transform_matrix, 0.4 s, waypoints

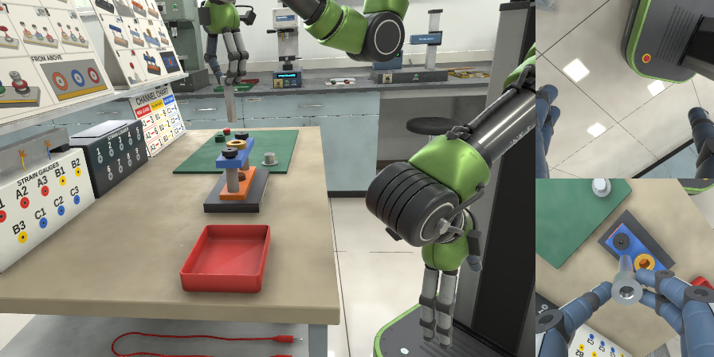R 525 -364 1046, 0 3 -100, -18 98 3, 21, tips 0 -19 144, 12 19 147, -12 19 146. L 418 116 740, -30 7 -95, -94 -19 28, 126, tips 0 75 145, 12 -74 147, -12 -74 147. Base. Camera 884 341 1114, -50 -79 -36, -83 55 -5
right matrix: -0.984 -0.178 -0.003 0.525 -0.178 0.984 0.030 -0.364 -0.002 0.030 -1.000 1.046; gripper: 0.021; thumb: 0.000 -0.019 0.144; index: 0.012 0.019 0.147; middle: -0.012 0.019 0.146
left matrix: 0.163 -0.941 -0.298 0.418 -0.979 -0.192 0.071 0.116 -0.124 0.280 -0.952 0.740; gripper: 0.126; thumb: 0.000 0.075 0.145; index: 0.012 -0.074 0.147; middle: -0.012 -0.074 0.147
base: 0.000 0.000 0.000

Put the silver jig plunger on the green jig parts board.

right matrix: -0.984 -0.178 -0.003 0.477 -0.178 0.984 0.028 -0.506 -0.002 0.028 -1.000 1.011; gripper: 0.006; thumb: 0.000 -0.005 0.140; index: 0.012 0.006 0.142; middle: -0.012 0.008 0.142
left matrix: 0.162 -0.941 -0.298 0.418 -0.979 -0.191 0.071 0.115 -0.124 0.280 -0.952 0.740
